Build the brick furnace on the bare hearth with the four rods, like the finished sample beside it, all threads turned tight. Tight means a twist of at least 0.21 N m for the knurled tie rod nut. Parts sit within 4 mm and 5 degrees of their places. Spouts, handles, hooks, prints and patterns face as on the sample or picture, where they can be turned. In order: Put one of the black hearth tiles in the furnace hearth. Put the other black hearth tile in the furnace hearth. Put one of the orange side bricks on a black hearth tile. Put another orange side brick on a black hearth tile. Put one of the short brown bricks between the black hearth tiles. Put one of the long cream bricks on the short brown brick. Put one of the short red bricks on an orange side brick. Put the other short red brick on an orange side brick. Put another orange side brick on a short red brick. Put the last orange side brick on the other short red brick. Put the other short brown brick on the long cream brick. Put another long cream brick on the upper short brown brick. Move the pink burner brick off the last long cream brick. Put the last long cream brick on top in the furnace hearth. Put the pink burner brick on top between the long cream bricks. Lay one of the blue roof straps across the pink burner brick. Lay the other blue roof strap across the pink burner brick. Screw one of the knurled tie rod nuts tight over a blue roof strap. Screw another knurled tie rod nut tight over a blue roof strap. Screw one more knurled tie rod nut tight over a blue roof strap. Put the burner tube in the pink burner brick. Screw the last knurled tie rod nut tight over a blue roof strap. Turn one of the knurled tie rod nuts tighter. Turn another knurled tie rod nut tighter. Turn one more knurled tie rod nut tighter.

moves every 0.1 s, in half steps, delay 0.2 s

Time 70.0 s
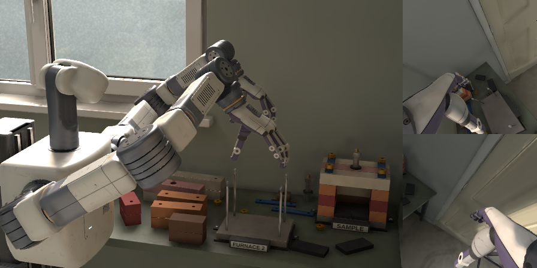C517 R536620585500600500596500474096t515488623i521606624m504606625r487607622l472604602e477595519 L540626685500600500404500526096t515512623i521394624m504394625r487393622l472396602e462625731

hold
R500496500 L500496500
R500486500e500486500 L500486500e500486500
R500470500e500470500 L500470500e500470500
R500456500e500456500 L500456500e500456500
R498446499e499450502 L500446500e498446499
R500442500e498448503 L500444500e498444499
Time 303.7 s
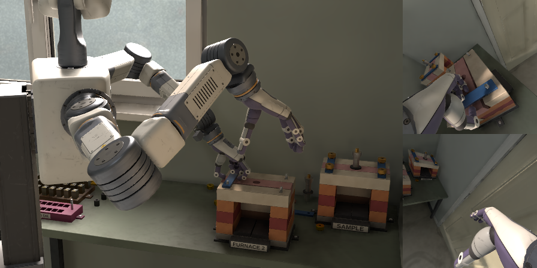C517 R537601551500600500596500526096t515488623i521606624m504606625r487607622l472604602e470591485 L527680699501600499404501527022t516479606i517427607m506457573r490460562l478460556e446593752

L500454500r500500502
L498466499r500500502l500500502e496478499
L501482498
hold
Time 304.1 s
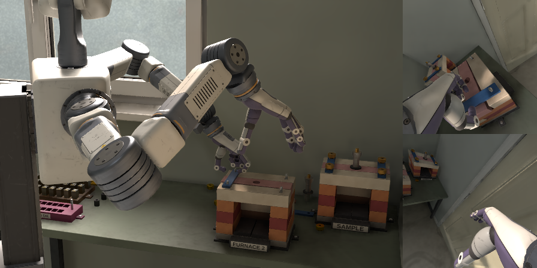C517 R537601551500600500596500526096t515488623i521606624m504606625r487607622l472604602e470591485 L527674699501600499404501527022t516479606i517428607m506457574r490460564l479461558e444590753

hold
hold
Li500499500
Lt513493503i499491504m500500506r500500501
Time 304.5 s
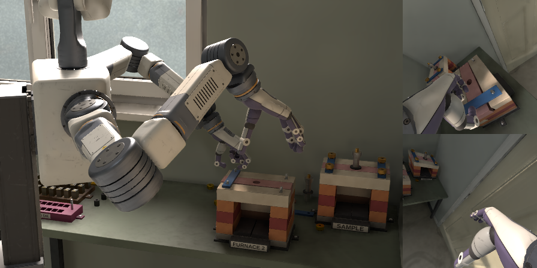C517 R537601551500600500596500526096t515488623i521606624m504606625r487607622l472604602e470591485 L527670699501600499404501527022t516479606i517428607m506457574r490460566l478461559e444588752

Lt537475501i500471510m498490531r500500517l500501506
Lt548456490i505447501m497447551r496473548l497493530
Lt537442475i508445488m498403529r493422546l487458544
Lt508441466i508461481m500403495r493402515l480425524
Lt491458473i506485490r496424484l484426496
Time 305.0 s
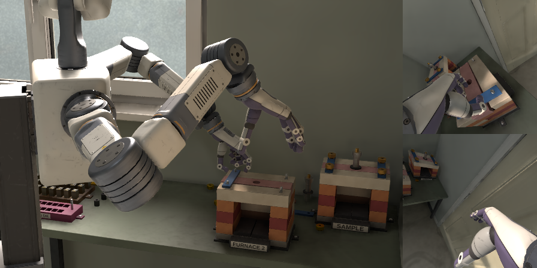C517 R537601551500600500596500526096t515488623i521606624m504606625r487607622l472604602e470591485 L527670699501600499404501527020t542465610i516408616m505454595r490461577l479462564e444588752

Lt492481487i504494494m501488492r500473486l494462487
Lt495497500i503502502m500508506r500496497l499488490
Lt495509511i503508508m500552521r502523514l500503502
Lt487515517i502522517m501595496r505576509l507542514
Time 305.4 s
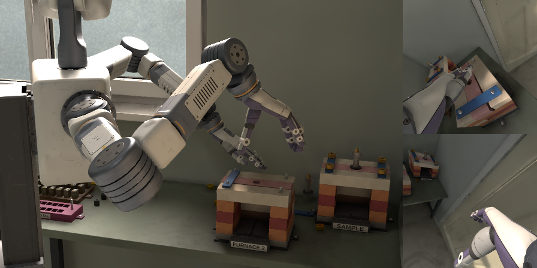C517 R537601551500600500596500526096t515488623i521606624m504606625r487607622l472604602e470591485 L527670699501600499404501527029t562399574i526359600m504351606r483361603l459383592e444588752

Lt478519516i501526518m501592455r507597470l517577493
Lt477512509i501520512m500554442r505570444l517571463
Lt485507504i500510505r503526451l517534453
Lt494503501i500505502r501502479l506504471
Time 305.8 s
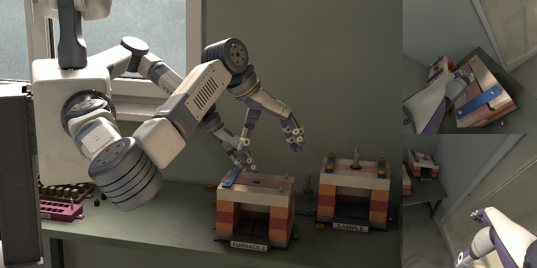C517 R537601551500600500596500526096t515488623i521606624m504606625r487607622l472604602e470591485 L527670699501600499404501527000t548413592i529379615m505447606r488438612l462429604e444588752

Lt499503500m500500493l500500490
L497500501t500503501m500499495r500499495l500500495
L481500507t500502500
L461498513
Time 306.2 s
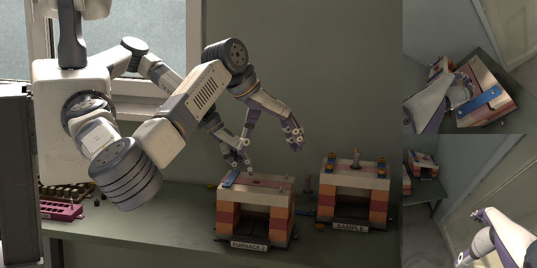C517 R537601551500600500596500526096t515488623i521606624m504606625r487607622l472604602e470591485 L527670699501600499404501527000t533420595i529390621m505461567r491463563l479462557e444588752

L431496522502502501500
L410496527e403518527
L405504528
L410516527
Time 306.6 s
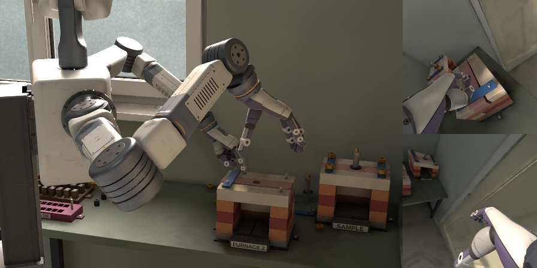C517 R537601551500600500596500526096t515488623i521606624m504606625r487607622l472604602e470591485 L522670700501600499404501527000t533422595i529390621m505460564r491462559l478463554e436588755

L439526517500502500500
L471530507
L494520501
L500510500
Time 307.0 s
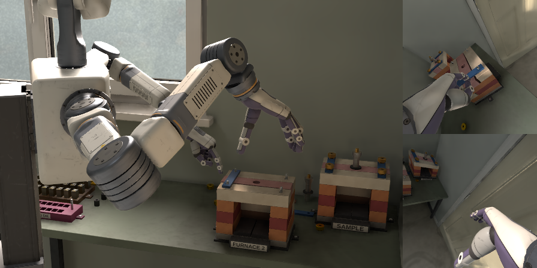C517 R537601551500600500596500526096t515488623i521606624m504606625r487607622l472604602e470591485 L504672706501600500404501528000t533422595i529390621m505460564r491462559l478463554e417593759

hold
hold
hold
L502518501501500503500
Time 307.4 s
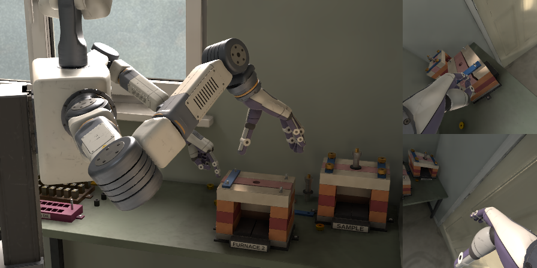C517 R537601551500600500596500526096t515488623i521606624m504606625r487607622l472604602e470591485 L502675706501600500404501529000t533422595i529390621m505460564r491462559l478463554e417594759

L503536499
L503540499
L500532500
L500524500
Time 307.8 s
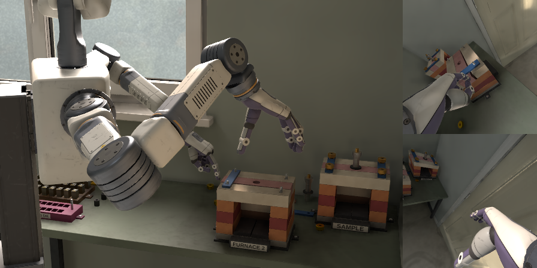C517 R537601551500600500596500526096t515488623i521606624m504606625r487607622l472604602e470591485 L502678706500600500404500529000t533422595i529390621m505460564r491462559l478463554e419594758

L500518500
L506510499
L509504497
L507498497
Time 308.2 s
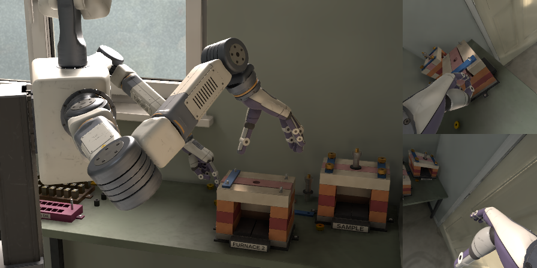C517 R537601551500600500596500526096t515488623i521606624m504606625r487607622l472604602e470591485 L502684706500600500404500529000t533422595i529390621m505460564r491462559l478463554e421597758

L500492500
L497478501
L497466501i500499500
L499458502
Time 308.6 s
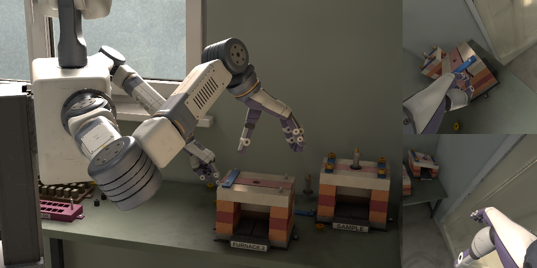C517 R537601551500600500596500526096t515488623i521606624m504606625r487607622l472604602e470591485 L503684706500600500404500529000t533422595i529391621m505460564r491462559l478463554e422597758

L500458500
L500472500
hold
hold
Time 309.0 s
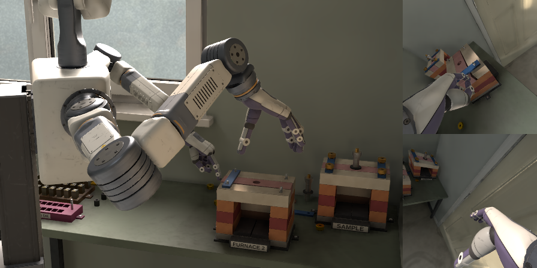C517 R537601551500600500596500526096t515488623i521606624m504606625r487607622l472604602e470591485 L503676706500600500404500529000t533422595i529390621m505460564r491462559l478463554e419594758

hold
L498520499
L496536499
L497542501
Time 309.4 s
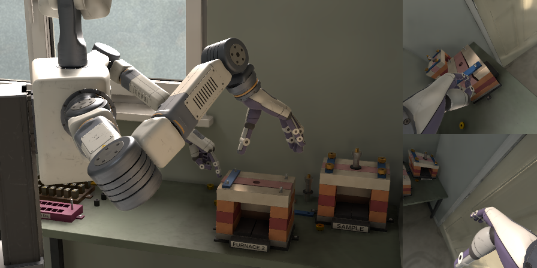C517 R537601551500600500596500526096t515488623i521606624m504606625r487607622l472604602e470591485 L503675706500600500404500529000t533422595i529390621m505460564r491462559l478463554e418594758

L499536502
L500528500
L501518498
L506510499
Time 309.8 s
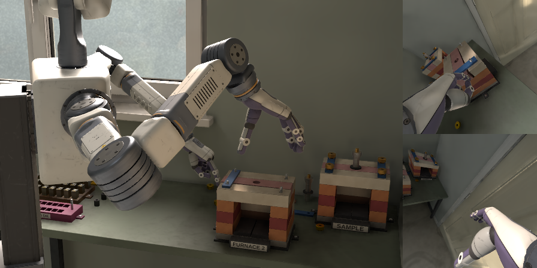C517 R537601551500600500596500526096t515488623i521606624m504606625r487607622l472604602e470591485 L502683706500600500404500529000t533422595i529390621m505460564r491462559l478463554e420596758

L508504498
L509500497
L509500497
hold
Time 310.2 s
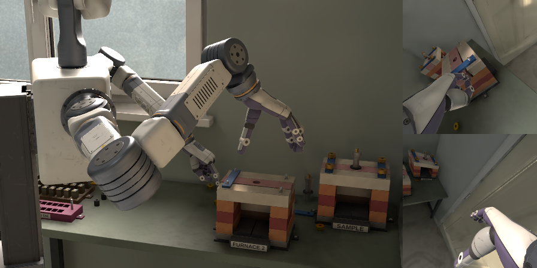C517 R537601551500600500596500526096t515488623i521606624m504606625r487607622l472604602e470591485 L503685706500600500404500529000t533422595i529391622m505460564r491462559l478463554e422597758

hold
Li500498499
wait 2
L494494501i501497499
L489486502
L491470503
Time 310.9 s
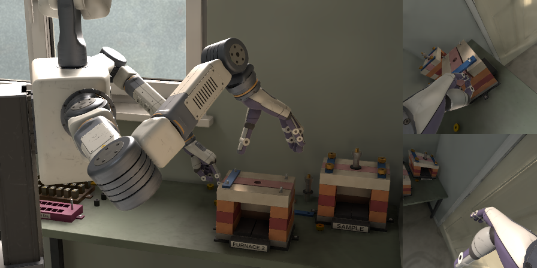C517 R537601551500600500596500526096t515488623i521606624m504606625r487607622l472604602e470591485 L504685705500600500404500529000t533422595i529391622m505460564r491462559l478463554e423598758

L494456501i500501500
L499450502
L500460500
L500478500
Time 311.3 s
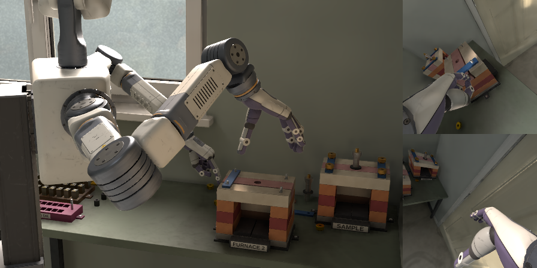C517 R537601551500600500596500526096t515488623i521606624m504606625r487607622l472604602e470591485 L502679706500600500404500528000t533422595i529389621m505460564r491462559l478463554e419596758

L501492498
L500498500
hold
hold
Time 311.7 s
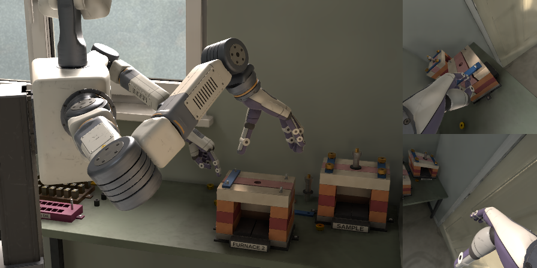C517 R537601551500600500596500526096t515488623i521606624m504606625r487607622l472604602e470591485 L502674706500600500404500529000t533422595i529390621m505460564r491462559l478463554e417594759

L512486508497496501500
L526470515495490504500
L546458525493482507500
L562458533490474508500
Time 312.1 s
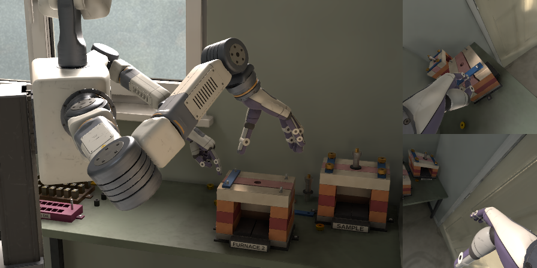C517 R537601551500600500596500526096t515488623i521606624m504606625r487607622l472604602e470591485 L504672707499600499404500527000t533422595i529390621m505460564r491462559l478463554e417594759

L574474541487470508500
L580496545486466510500
L581526548485466509500e565498488
L579550547485466509500e576506483
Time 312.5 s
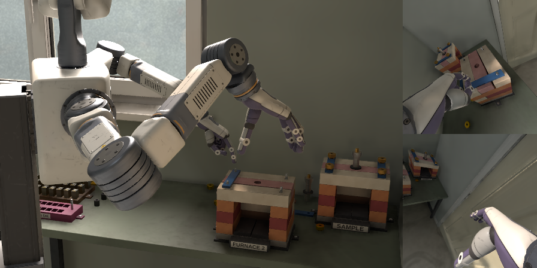C517 R537601551500600500596500526096t515488623i521606624m504606625r487607622l472604602e470591485 L516666713494599491401495510000t533422595i529390621m505460564r491462559l478463554e423591758

L576566548485466509500
L577572546486466507500
L574576544487468506500
L572582543487470506500
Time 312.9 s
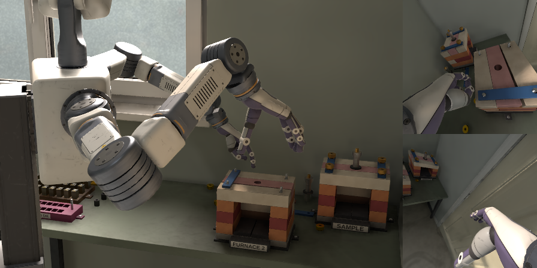C517 R537601551500600500596500526096t515488623i521606624m504606625r487607622l472604602e470591485 L532675722491597478402488487000t533422595i529390621m505460564r491462559l478463554e438593755

L565588540488472504500
L560592537489472502500
L552592534489476502500e554568454
L547588531490480501500e552574450
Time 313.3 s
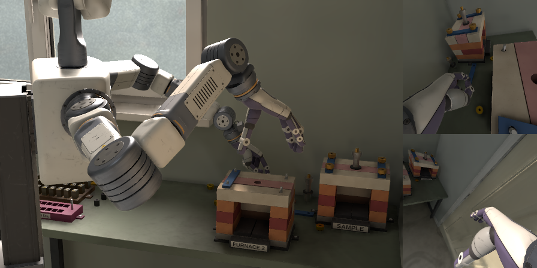C517 R537601551500600500596500526096t515488623i521606624m504606625r487607622l472604602e470591485 L545691730493594467407482469000t533422595i529390621m505460564r491462559l478463554e452602749

L530572520494486498500
L513554509498492499500
L504528505
hold
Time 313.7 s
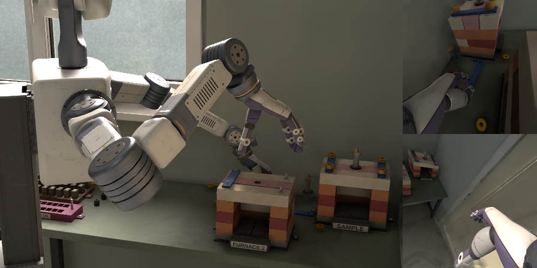C517 R537601551500600500596500526096t515488623i521606624m504606625r487607622l472604602e470591485 L554707734496592460411479459000t533422595i529390621m505460564r491462559l478463554e461616740

L500502500500500500500
hold
hold
L503518499
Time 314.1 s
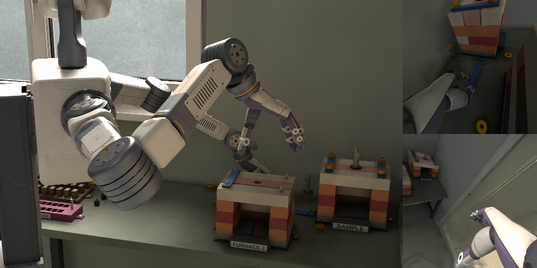C517 R537601551500600500596500526096t515488623i521606624m504606625r487607622l472604602e470591485 L554709735497592461412479458000t533422595i529390621m505460564r491462559l478463554e462619738

L504534498
L504542498
L503534499
L502526501
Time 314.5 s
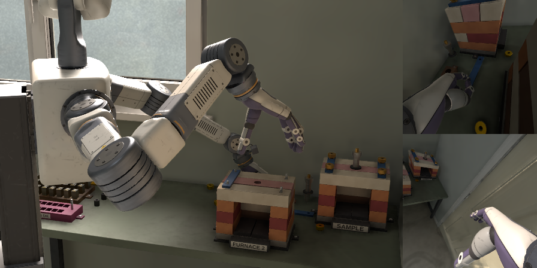C517 R537601551500600500596500526096t515488623i521606624m504606625r487607622l472604602e470591485 L554713734497592460412479458000t533422595i529390621m505460564r491462559l478463554e463622736

L499520502
L493512503
L487510508i499500501
L480508516i498501501
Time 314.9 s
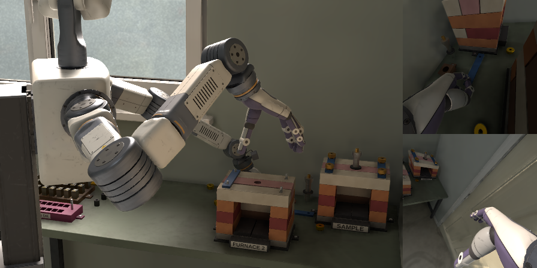C517 R537601551500600500596500526096t515488623i521606624m504606625r487607622l472604602e470591485 L555718735497592461411480458000t533422595i530390621m505460564r491462559l478463554e465627732

L476506522i496503501
L472504525i496501501
L468504527i496503501
L467504524i496503501
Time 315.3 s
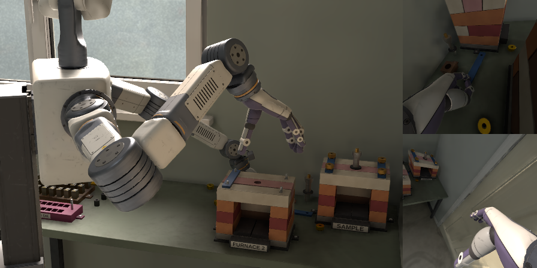C517 R537601551500600500596500526096t515488623i521606624m504606625r487607622l472604602e470591485 L552719737497592461411480459000t533422595i531389621m505460564r491462559l478463554e462627734

L467504524i496503501
L469504525i496503501e479490517
L469504525i495504502e482490517
L469504525
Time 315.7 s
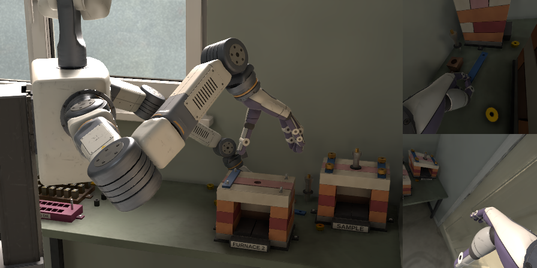C517 R537601551500600500596500526096t515488623i521606624m504606625r487607622l472604602e470591485 L546718742498592461411480459000t533422595i530388621m505460564r491462559l478463554e457626738

L469506525i496504502
L468506527
L469506525i496504501
L467506524
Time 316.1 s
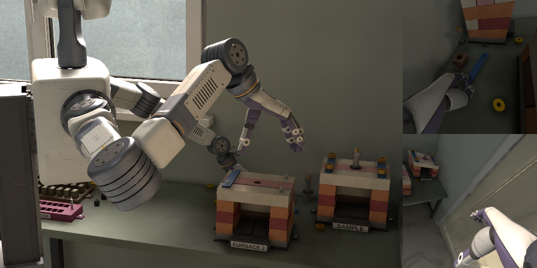C517 R537601551500600500596500526096t515488623i521606624m504606625r487607622l472604602e470591485 L541718746498592461411480458000t533422595i529389621m505460564r491462559l478463554e453625742

L467506524
L466506526
L469506525
L469506525
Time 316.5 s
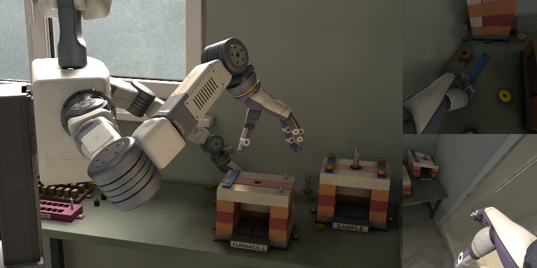C517 R537601551500600500596500526096t515488623i521606624m504606625r487607622l472604602e470591485 L536718751498592461411480459000t533422595i528391621m505460564r491462559l478463554e448624744

L468506527
L468506527i497503501
L466506526
L467506524
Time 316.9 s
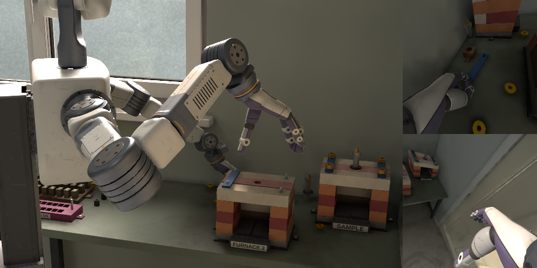C517 R537601551500600500596500526096t515488623i521606624m504606625r487607622l472604602e470591485 L530718755498592461411480459000t533422595i528391621m505460564r491462559l478463554e444624747

L469506522
L472504520
L478498519
L484484513
